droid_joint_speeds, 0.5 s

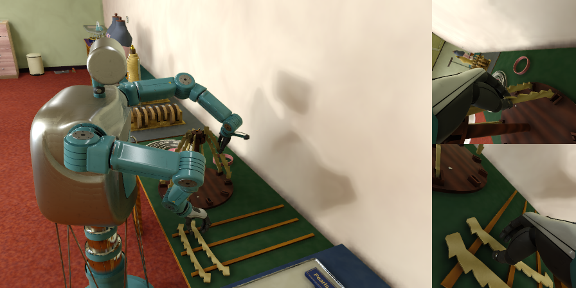R joints 88 2 -144 102 -164 56 -50, 388 -21 38, 0 0 -100, 94 34 0, 32, tips 15 23 125, 21 70 125, 4 70 125. L joints 103 29 -128 71 86 -94 126, 515 360 215, -24 3 -97, 1 -100 -3, 3, tips 15 -39 125, 21 -57 126, 4 -56 126. Torso joints 340. Base. Camera 341 -1077 950, 9 89 -44, 100 -8 4

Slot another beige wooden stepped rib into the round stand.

[-0.06, -0.07, -0.06, -0.14, 0.01, -0.06, 0.03, 0.76, 0.000, 0.012, 0.000, 0.000, -0.008, 0.000, 0.000, -0.010, 0.000, -0.06, 0.05, 0.09, 0.03, -0.09, 0.03, -0.06, 1.00, -0.002, -0.002, 0.000, 0.000, 0.000, 0.000, 0.000, 0.000, 0.000, -0.001, 0.000, 0.000, 0.000]
